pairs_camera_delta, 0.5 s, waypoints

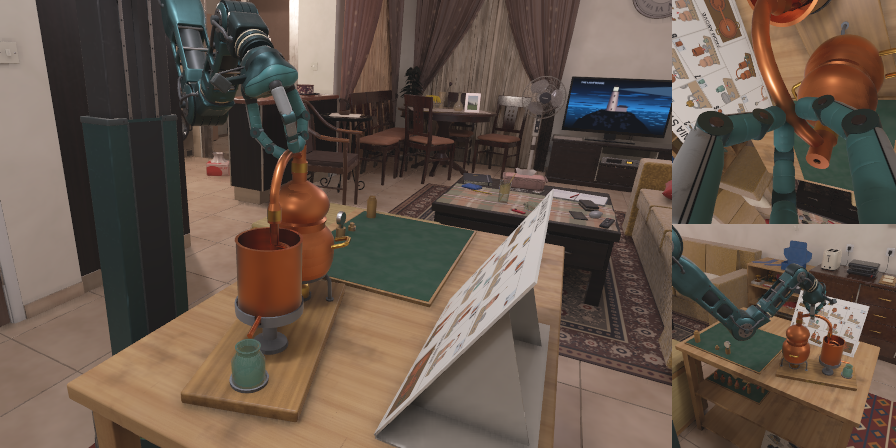R -72 -129 741, 34 93 16, -28 -7 96, 8, tips 0 -7 149, 17 10 154, -9 5 150. Base. Camera 453, 4 -94 -33

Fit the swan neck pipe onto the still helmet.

position x=+0 y=+1 z=+0 rotation rx=+0.1 ry=+0.0 rz=+0.1 grip=+5 thumb thumb_x=+0 thumb_y=-3 thumb_z=+0 index index_x=+2 index_y=+1 index_z=+0 middle middle_x=-2 middle_y=+1 middle_z=+0 | base forward=+0 left=+0 turn_left=+0.0
